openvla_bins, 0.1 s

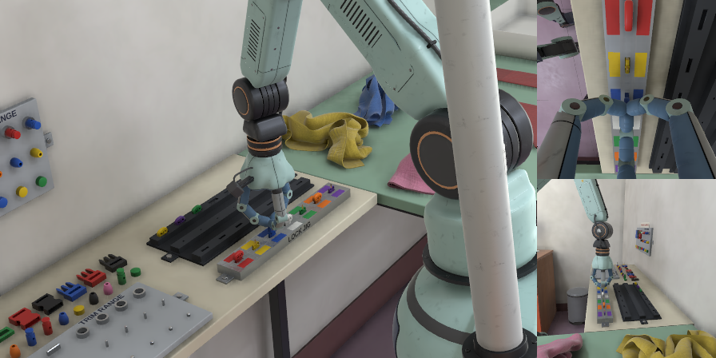R 5 82 1608, 7 88 46, -40 -40 83, 0, tips 0 -8 134, 7 4 134, -7 4 134. Base. Camera 855, -7 -88 -46

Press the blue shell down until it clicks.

128 129 128 128 128 128 1 128 128 128 128 128 128 128 128 128 128 128 128
